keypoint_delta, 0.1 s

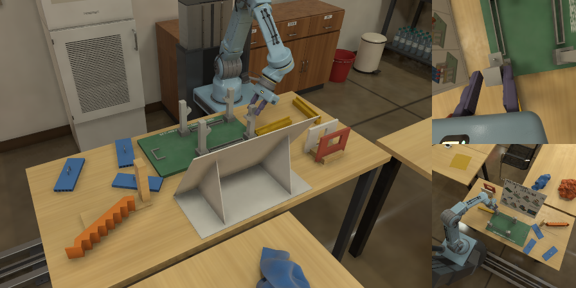R 145 660 1108, -49 83 -28, -50 0 87, 33. Base. Camera 809, 1 60 80, 100 -2 0

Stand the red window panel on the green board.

R509485506 B500500500
